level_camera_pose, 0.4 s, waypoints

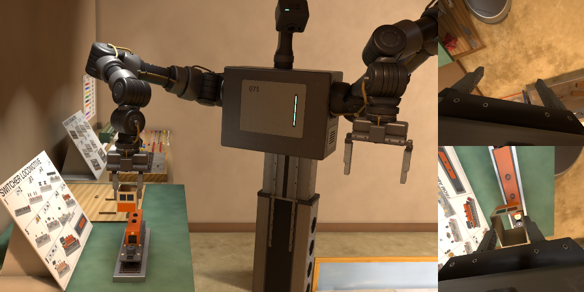R -240 407 1215, 0 100 1, 100 0 9, 53. L 362 256 980, 0 100 0, 89 0 -45, 110. Base. Camera 605, 1 21 98, 100 -4 0
R440602554500600501600500509053 L590564495500600500589500455110 B500500500

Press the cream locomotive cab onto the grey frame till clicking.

R445606540500600500599500510042
